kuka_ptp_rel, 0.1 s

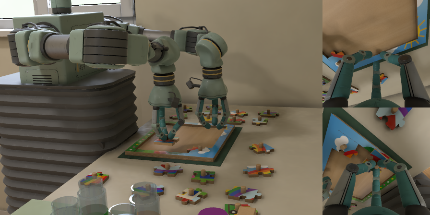R joints 94 31 -101 121 -122 96 53, 404 -108 63, 0 0 -100, -99 -13 0, 7, tips 0 -10 146, 11 6 146, -11 6 146. L joints 83 16 -86 90 -138 117 131, 509 41 60, 0 5 -100, -12 99 5, 22, tips 0 19 146, 17 -9 146, -17 -9 147. Torso joints 252. Base. Camera 805 -1208 439, -34 91 -24, 94 34 -5

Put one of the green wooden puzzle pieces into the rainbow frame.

R: PTP_REL {A1 0.48, A2 -2.24, A3 -0.66, A4 -3.00, A5 1.51, A6 -1.30, A7 -9.09}
R: GRIP(0.0)
L: PTP_REL {A1 -0.15, A2 3.30, A3 0.29, A4 1.31, A5 0.53, A6 -0.78, A7 -1.63}
